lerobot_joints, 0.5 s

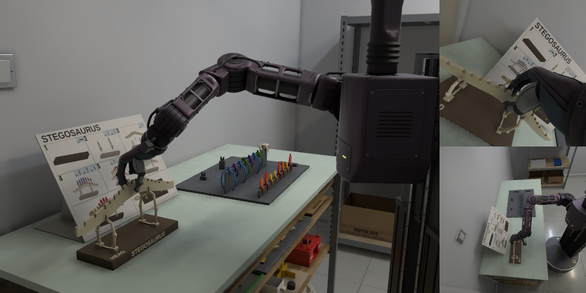R joints 105 18 -122 86 62 -68 106, 616 -73 147, 8 -1 -100, 90 -43 8, 21, tips 13 23 104, 20 56 105, 6 56 105, -8 34 52, -18 33 48. Torso joints 665. Base. Camera 359 913 474, 4 -97 -22, -100 -4 0
{"j1.pos": 105.1, "j2.pos": 18.0, "j3.pos": -121.9, "j4.pos": 86.4, "j5.pos": 62.0, "j6.pos": -67.8, "j7.pos": 105.5, "grip.pos": 26, "thumb_x.pos": 12.6, "thumb_y.pos": 22.7, "thumb_z.pos": 104.4, "index_x.pos": 19.8, "index_y.pos": 55.9, "index_z.pos": 105.1, "middle_x.pos": 5.9, "middle_y.pos": 55.8, "middle_z.pos": 105.5, "ring_x.pos": -8.3, "ring_y.pos": 34.0, "ring_z.pos": 52.2, "little_x.pos": -18.1, "little_y.pos": 32.6, "little_z.pos": 48.4, "t1.pos": 665.1, "forward.pos": 0.0, "left.pos": 0.0, "turn_left.pos": 0.0}

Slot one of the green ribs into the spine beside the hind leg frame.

{"j1.pos": 108.6, "j2.pos": 19.0, "j3.pos": -119.7, "j4.pos": 87.0, "j5.pos": 65.4, "j6.pos": -70.1, "j7.pos": 102.0, "grip.pos": 25, "thumb_x.pos": 12.6, "thumb_y.pos": 22.8, "thumb_z.pos": 104.4, "index_x.pos": 19.8, "index_y.pos": 55.9, "index_z.pos": 105.0, "middle_x.pos": 5.9, "middle_y.pos": 56.4, "middle_z.pos": 105.6, "ring_x.pos": -8.3, "ring_y.pos": 34.0, "ring_z.pos": 55.3, "little_x.pos": -18.0, "little_y.pos": 32.7, "little_z.pos": 49.2, "t1.pos": 665.1, "forward.pos": -0.1, "left.pos": -0.1, "turn_left.pos": 0.0}
